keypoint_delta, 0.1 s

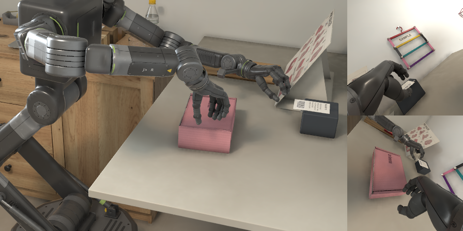R 117 708 1372, 0 100 0, 71 0 71, 39, tips 15 20 124, 21 75 125, 4 74 126, -13 75 121, -27 77 109. L 376 737 1607, 54 61 -58, -42 79 44, 30, tips 15 -25 124, 24 -69 126, 6 -70 125, -10 -40 66, -21 -39 59. Base. Camera 1680, 2 46 89, 100 -4 0

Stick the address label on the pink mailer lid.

R500500500503500504497500497t500500500i500500500r500500500l500500500 L505536505515479483511463490t500500500i500500500m500500500r500500500l500500500
